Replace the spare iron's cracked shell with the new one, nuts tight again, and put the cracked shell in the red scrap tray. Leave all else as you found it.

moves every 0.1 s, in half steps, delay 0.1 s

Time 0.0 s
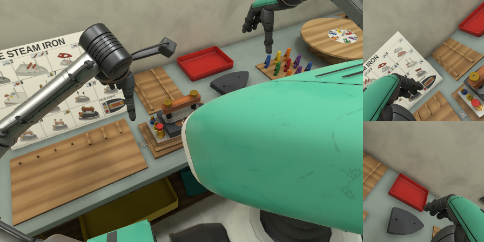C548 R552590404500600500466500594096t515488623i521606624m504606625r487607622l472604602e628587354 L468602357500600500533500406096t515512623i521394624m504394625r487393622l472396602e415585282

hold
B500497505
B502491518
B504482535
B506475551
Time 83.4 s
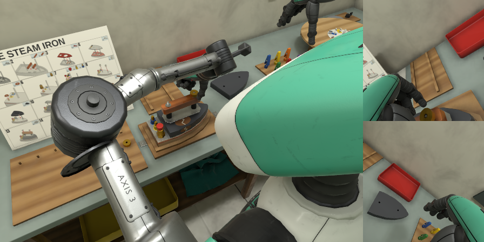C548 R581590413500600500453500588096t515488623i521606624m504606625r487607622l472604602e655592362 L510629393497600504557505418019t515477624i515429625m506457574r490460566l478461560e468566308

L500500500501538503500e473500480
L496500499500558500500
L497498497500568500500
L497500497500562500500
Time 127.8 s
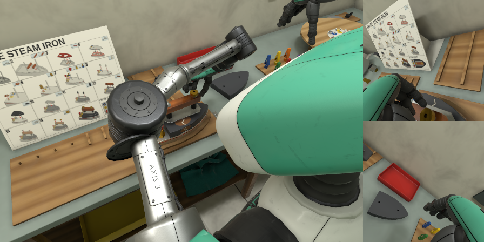C548 R581590413500600500453500588096t515488623i521606624m504606625r487607622l472604602e655592362 L510628393495600502587505452019t515477625i515429625m506457573r490459563l478460557e476577317

L497498497501622498500r500500502
L500498500502622501500r500500502
L502500501502618501500l501500501
L499500502501612498500e438536447
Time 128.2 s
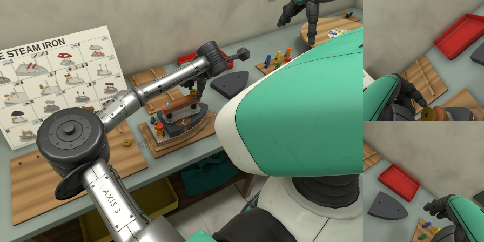C548 R581590413500600500453500588096t515488623i521606624m504606625r487607622l472604602e655592362 L510628392497600505520505402019t515477625i515429625m506457574r490459565l478460559e456582304

L497500501501608498500l501501501
L497498501501604498500
L497498501501600498500
L499500504499600497500
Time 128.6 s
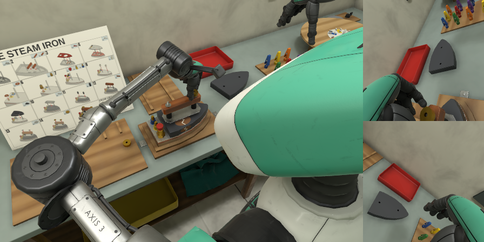C548 R581590413500600500453500588096t515488623i521606624m504606625r487607622l472604602e655592362 L510628392501600505449504414019t515477625i515429625m506457574r490459566l479461560e450591300

L501502504499602497500e532538536
L501500503499604497500t500494500i500505500
L501498503501608498500
L504500499499594497500i500505500
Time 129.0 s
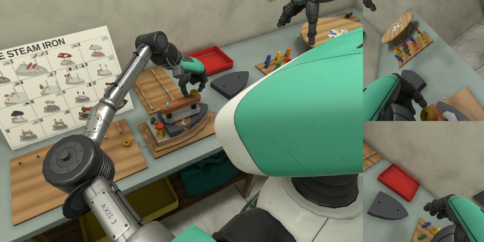C548 R581590413500600500453500588096t515488623i521606624m504606625r487607622l472604602e655592362 L510628393505600502402505480013t515473625i515433626m506457574r490459566l479461560e461597310

L504500499499556497500t500495500i500506500e558490539
L501500498t500499500i500502500
Lt501492498i501507498m500500499r500500499l500500499
Lt501486496i502513496m500500497r500500497l500500497
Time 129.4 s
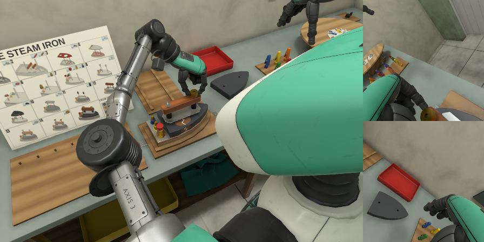C548 R581590413500600500453500588096t515488623i521606624m504606625r487607622l472604602e655592362 L510628393506600501400506495011t515472625i515436626m506456574r490460566l479461560e468596315

L500500500499484502500t502483494i502516494l501500497
L500498500499442502500t502484495m500500497r500500497
L498498499502406501500t502482495i502516495m500500497r500500497l501499497e415498433
L497496497502396501500m500500497
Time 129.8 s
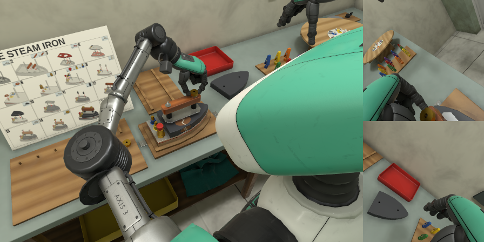C548 R581590413500600500453500588096t515488623i521606624m504606625r487607622l472604602e655592362 L510628393504600502408505460009t515471624i515437625m506456570r490460562l479461556e458596308

L499496497503398499500m500500497r500500497
L500496500503402499500t501484495m500500497r500499497l500500498e466446459
L500496500503404499500i503518494m500500497l500500498
L501496498500404500500e504448495
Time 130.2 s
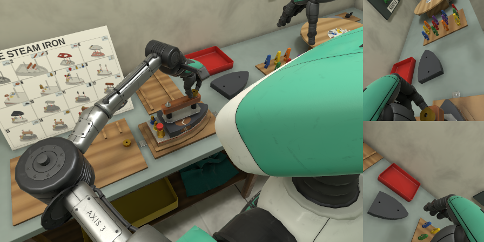C548 R581590413500600500453500588096t515488623i521606624m504606625r487607622l472604602e655592362 L510628393501600505463505407009t515470624i515436625m506456566r490459558l479460553e450586299

L501496498501400498500m500500497r500499498l500499498
L500496500500396500500
L500496500500388500500
L500496500500380500500m500499499r499499499l500499499e580462562
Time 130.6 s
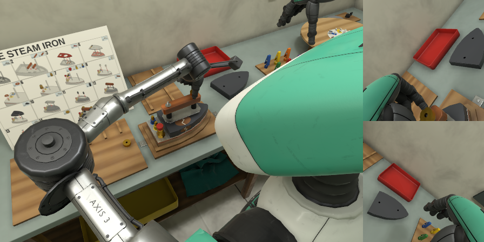C548 R581590413500600500453500588096t515488623i521606624m504606625r487607622l472604602e655592362 L510628393499600505527505404009t515470624i515436625m506456564r490458557l479459551e457579304

L500496500500376500500
L500496500499376502500
L502496501497376501500e617508566
L503498499497378501500t502483495i502514495
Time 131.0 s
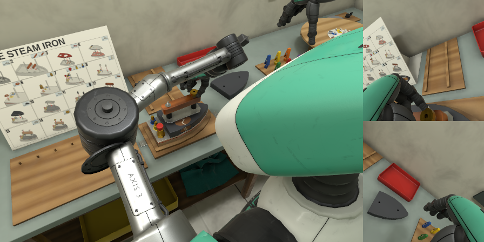C548 R581590413500600500453500588096t515488623i521606624m504606625r487607622l472604602e655592362 L510628393495600502595505469010t514471624i515438625m506455563r490457556l478458551e477577318

L503498497497410501500t501492498i501506498
L501498496497458501500t501500500i500499500
L501498498500490500500t500502500
Lt501502500i500499500
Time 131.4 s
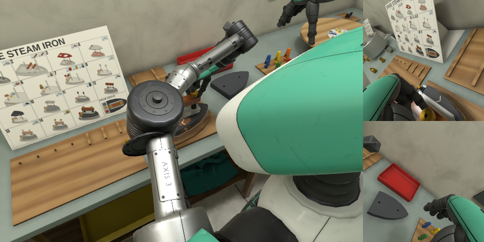C548 R581590413500600500453500588096t515488623i521606624m504606625r487607622l472604602e655591362 L510628393494600500600506498012t514473625i515436625m507455563r490457556l478458551e489580322

L501498498t501502500i500498500
Lt500504500i500496500
Lt500504500i500495500m500501505r500501502l500502504
Lm500502507r500502506l500501503
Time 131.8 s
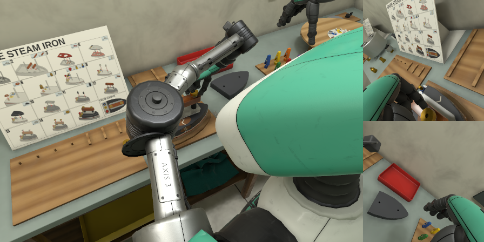C548 R581590413500600500453500588096t515488623i521606624m504606625r487607622l472604602e655591362 L510628393494600500600506498018t515477625i515431625m507456566r490458557l478460553e489580322

Lm500502508r500500505l501502506
Lt501500500m500500506r500501503l501501504
L500500500500534500500m500500502r500500502l500500503
L500500500500582500500m500500502r500500502l500500502e421476466
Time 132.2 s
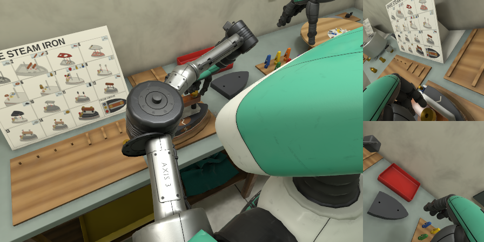C548 R581590413500600500453500588096t515488623i521606624m504606625r487607622l472604602e655591362 L510628393494600500599506490019t515477625i515429625m507457572r490459562l478461557e487579322

L496498499500614500500m500499502r500500502
L495498496500622500500m500499502r500500502e383506441
L497498497500622500500r500500502l501500501
L498500499500622500500r500500502
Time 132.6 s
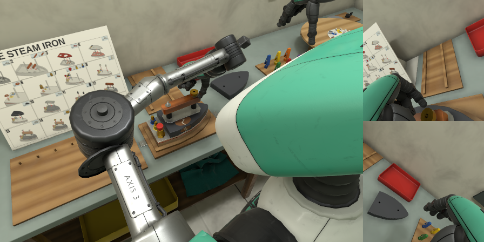C548 R581590413500600500453500588096t515488623i521606624m504606625r487607622l472604602e655591362 L509628393496600504559505420019t515477625i515429625m507456574r490459564l478461559e464579310

L500498500501620498500
L500500500501614498500r500501501e438534447
L498500499501606498500
L497500501501602498500
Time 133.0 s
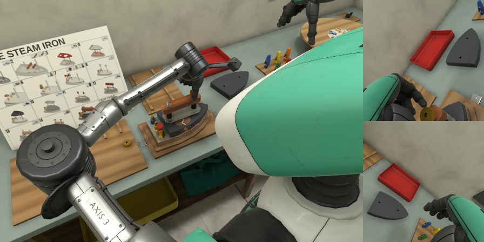C548 R581590413500600500453500588096t515488623i521606624m504606625r487607622l472604602e655592362 L510628392499600504482504402019t515477625i515429625m507456574r490460566l479461559e451585300

L497500503501600498500
L499500504501600498500
L499500502499602497500e532540536
L501500503499604497500t500495500i500505500
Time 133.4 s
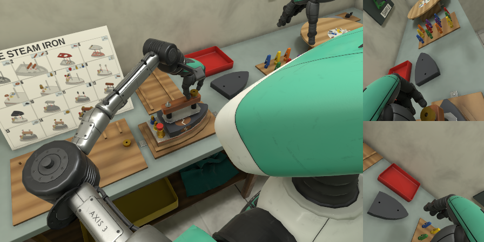C548 R581590413500600500453500588096t515488623i521606624m504606625r487607622l472604602e655592362 L510628393503600503417504445019t515477625i515430625m507456574r490460566l479461559e453595303

L501500503499608497500
L504502501499596497500t500495500i500505500e587494568
L504500499501556498500t500495500i500505500
Lt500498499i500502499
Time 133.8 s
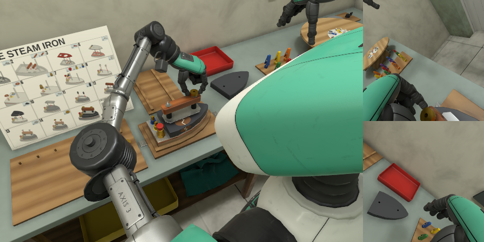C548 R581590413500600500453500588096t515488623i521606624m504606625r487607622l472604602e655592362 L510628393506600501400506494013t516473625i515435626m507456574r490460566l479461559e467595315

Lt500491498i501507498m500500498r500500498l500500499
Lt501486496i502512496m500500497r500500497l500500497
L500500500499484502500t501487497
L498498499499442502500t501493498i500507498m500500497r500500497
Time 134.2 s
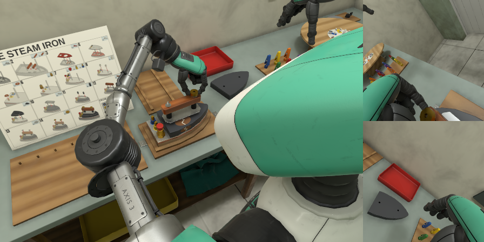C548 R581590413500600500453500588096t515488623i521606624m504606625r487607622l472604602e655592362 L510628393505600501401505491010t515471624i516436625m507456572r490460564l479461557e466596314

L496498499500408500500m500500497r500500497l501499498
L497498497501396498500m500500497l501499498e424482432
L499496497503398499500t501491498i501509498m500500497r500500497l501499498
L501496498502402501500t501490498i502511497m500500497l500500498
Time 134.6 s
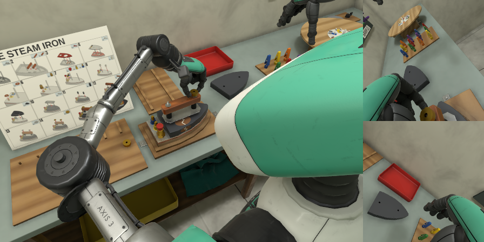C548 R581590413500600500453500588096t515488623i521606624m504606625r487607622l472604602e655592362 L510628393503600504428505431010t515471624i515435625m507456568r490460561l479460554e452593302

L501498498502404501500t501489497i502513496m500500497r500499497l500500498
L501498498501404498500t501486496i502515495m500500497l500500498
L501496498501400498500t502484495i503517495m500500497r500499498l500499498
L500496500500396500500m500499498r500499498
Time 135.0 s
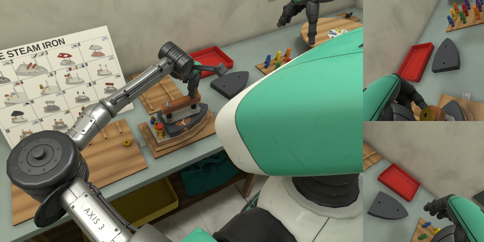C548 R581590413500600500453500588096t515488623i521606624m504606625r487607622l472604602e655592362 L510628393501600505489505401009t515470624i515436625m507456564r490459558l479459552e452582300

L500496500501388503500
L500496500501380503500r500499499l500499499
L500496500499376502500e597476569
L502498501499376502500
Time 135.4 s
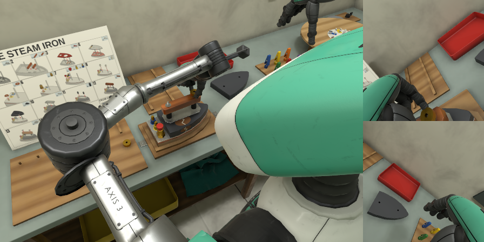C548 R581590413500600500453500588096t515488623i521606624m504606625r487607622l472604602e655592362 L509628393497600504573505432010t515471624i517437625m507455563r490458556l478458551e466576311

L502498501497376503500r499499499
L502498501497378503500t503485496i501513496e623522560
L503498499497410501500t501493498i500506498r500499500
L503498499499458502500t501500500i500499500r501501501
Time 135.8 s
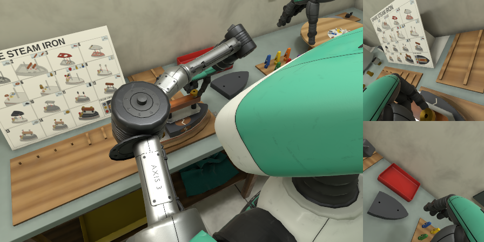C548 R581590413500600500453500588096t515488623i521606624m504606625r487607622l472604602e655592362 L510628393495600500600505496011t514471624i516436625m507455563r490457556l478458551e487579322

L501498498t501501500
Lt501502500i501499500
Lt501502500i501499500
Lt500504500i500497500
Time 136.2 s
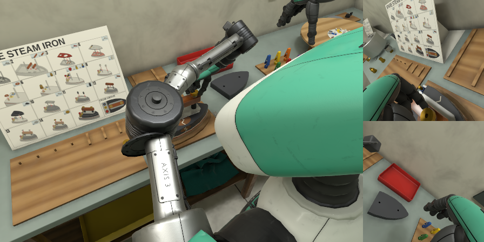C548 R581590413500600500453500588096t515488623i521606624m504606625r487607622l472604602e655592362 L510628393495600500600505497014t515474624i517434625m507455563r491458556l478458551e489579322

Li500497500
Li500497500m500500502r500500501l500501501
Lt500501500i499498500m500501505r500501502l501503503
Lm500500506r499501506l500501504
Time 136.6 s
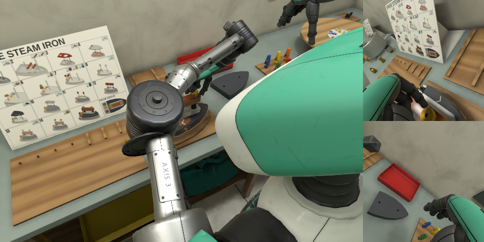C548 R581590413500600500453500588096t515488623i521606624m504606625r487607622l472604602e655592362 L510628393494600500600506497019t515477624i517431625m507455565r491459557l478459552e489579322

L500498500500534500500i499499500m499500506r499501504l501502504
L498498499500582500500i499499500m499500506r500500503l500501506e421474466
L494498498500612500500m500501505r500500502
L495500496500620500500m500501503r500500502l500499503e381510440
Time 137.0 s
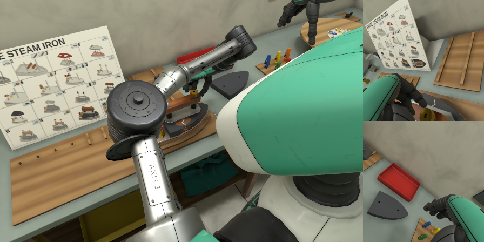C548 R581590413500600500453500588096t515488623i521606624m504606625r487607622l472604602e655592362 L509628393495600502582506443019t515477624i515430625m506456573r490460563l478461559e476576317

L499500497501624498500r500500502l501500501
L500500500501624498500r500500502
L500498500500618500500r500500502e418532436
L498498499503612499500r500500502
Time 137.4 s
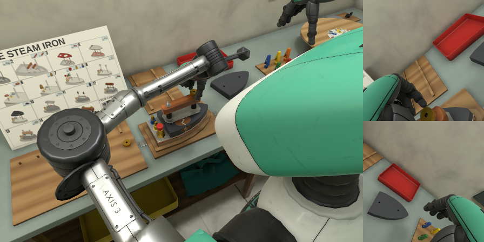C548 R581590413500600500453500588096t515488623i521606624m504606625r487607622l472604602e655592362 L510628392498600504511505401019t515477624i515430625m506457574r490460565l479461559e456582304

L497500501501608498500
L497500503501602498500
L497500503501600498500
L499500502501600498500
